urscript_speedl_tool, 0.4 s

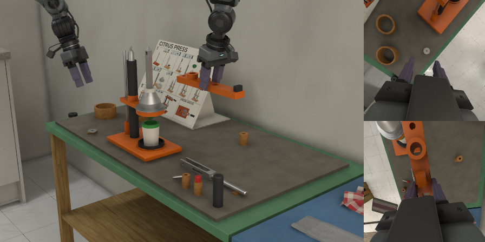R 79 422 1540, -15 97 20, 78 -1 63, 38. L -362 494 1855, 31 94 -13, -39 0 -92, 50. Base. Camera 1467, 0 33 94, 100 1 0

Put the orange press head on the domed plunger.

speedl(in_tool([0.232, -0.022, -0.138, 0.01, 0.01, 0.01]), a=5) # right
rq_move(255) # right
speedl(in_tool([-0.028, 0.052, 0.164, 0.40, 0.00, -1.16]), a=5) # left
rq_move(120) # left
set_base([0.000, 0.000, 0.000])
